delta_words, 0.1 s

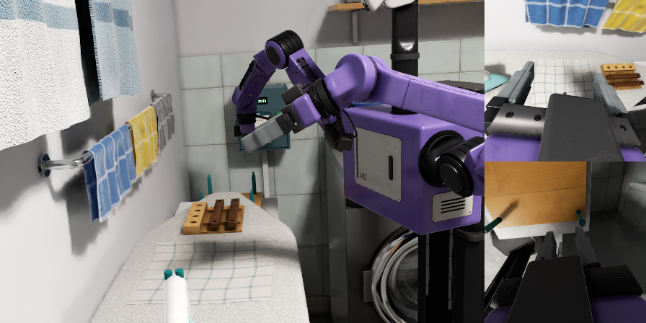R -6 439 1904, -1 100 0, -5 0 100, 33. L 16 192 994, -85 47 23, 26 0 96, 94. Base. Camera 612, -2 23 97, 100 7 0

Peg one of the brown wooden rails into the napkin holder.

R left 11 up 13 near 50 ccw 8 L right 0 B500500500
